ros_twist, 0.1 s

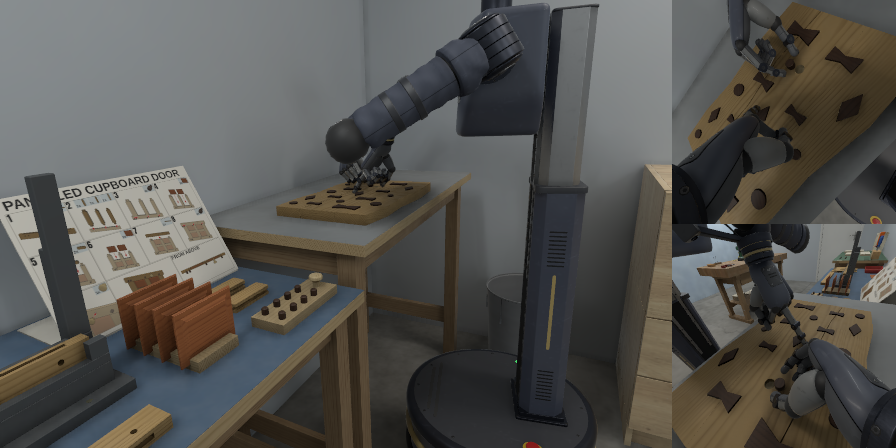R 413 -175 887, -64 3 -77, 2 100 1, 18, tips 15 24 124, 15 70 125, 7 43 74, -10 40 66, -21 40 59. L 323 -25 890, -35 18 -92, -82 41 39, 12, tips 35 -75 98, 21 -42 64, 1 -161 91, -10 -37 59, -22 -37 54. Base. Camera 92 1173 1133, 30 -91 -27, -95 -30 -5

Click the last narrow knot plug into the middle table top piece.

right_twist: {linear: {x: 0.000, y: 0.000, z: 0.000}, angular: {x: 0.00, y: 0.00, z: 0.00}}
right_gripper: {position: 0.017}
right_thumb: {thumb_x: 0.000, thumb_y: 0.000, thumb_z: 0.000}
right_index: {index_x: 0.000, index_y: 0.000, index_z: 0.000}
right_middle: {middle_x: 0.000, middle_y: 0.000, middle_z: 0.000}
right_ring: {ring_x: 0.000, ring_y: 0.000, ring_z: 0.000}
right_little: {little_x: 0.000, little_y: 0.000, little_z: 0.000}
left_twist: {linear: {x: -0.003, y: 0.001, z: -0.010}, angular: {x: 0.04, y: 0.07, z: 0.03}}
left_gripper: {position: 0.000}
left_thumb: {thumb_x: 0.000, thumb_y: 0.000, thumb_z: 0.000}
left_index: {index_x: 0.000, index_y: 0.000, index_z: 0.000}
left_middle: {middle_x: 0.030, middle_y: 0.002, middle_z: 0.002}
left_ring: {ring_x: 0.000, ring_y: 0.000, ring_z: 0.000}
left_little: {little_x: 0.000, little_y: 0.000, little_z: 0.000}
cmd_vel: {linear: {x: 0.000, y: 0.000}, angular: {z: 0.00}}
